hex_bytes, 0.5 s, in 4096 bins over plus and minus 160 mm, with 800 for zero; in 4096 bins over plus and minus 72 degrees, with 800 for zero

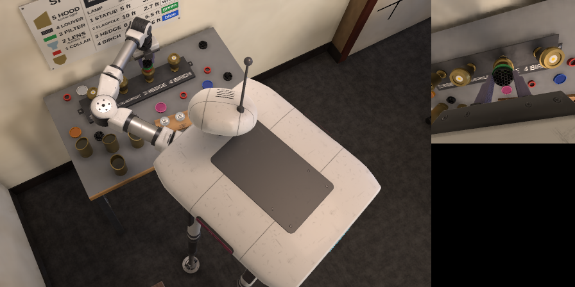R -216 1567 1074, 0 100 0, 87 0 49, 40. Base. Camera 1719, 4 91 41, 100 -5 0

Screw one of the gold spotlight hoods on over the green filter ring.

7FF8007D4800800800840800800800
